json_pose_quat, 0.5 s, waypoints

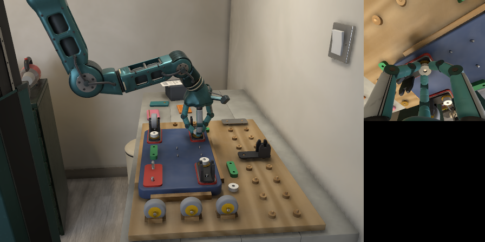R 466 161 881, 0 -1 -100, -79 -62 0, 20, tips 0 -18 151, 16 9 152, -16 9 152. Base. Camera 497 -789 1323, -8 91 -40, 100 8 -1
{"arm": {"position": [0.466, 0.161, 0.881], "rotation": [0.003, 0.900, -0.437, 0.001], "gripper": 0.020, "thumb": [0.000, -0.018, 0.151], "index": [0.016, 0.009, 0.152], "middle": [-0.016, 0.009, 0.152]}, "base": [0.000, 0.000, 0.000]}

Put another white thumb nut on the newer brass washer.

{"arm": {"position": [0.462, 0.157, 0.880], "gripper": 0.023, "thumb": [0.000, -0.019, 0.151], "index": [0.018, 0.011, 0.152], "middle": [-0.018, 0.011, 0.152]}}
